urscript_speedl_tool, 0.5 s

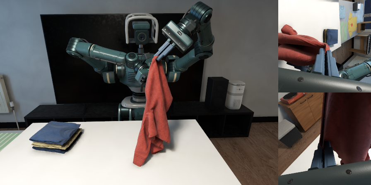R 99 230 693, 64 51 -57, -67 0 -74, 3. L 70 85 642, -71 70 -8, -68 -65 34, 4. Base. Camera 1373, 0 33 94, 100 1 0

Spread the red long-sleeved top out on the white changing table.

speedl(in_tool([-0.006, -0.019, -0.110, -0.06, -0.04, 0.22]), a=5) # right
rq_move(254) # right
speedl(in_tool([-0.003, 0.007, -0.002, -0.08, 0.04, -0.16]), a=5) # left
rq_move(255) # left
set_base([0.000, 0.000, 0.000])
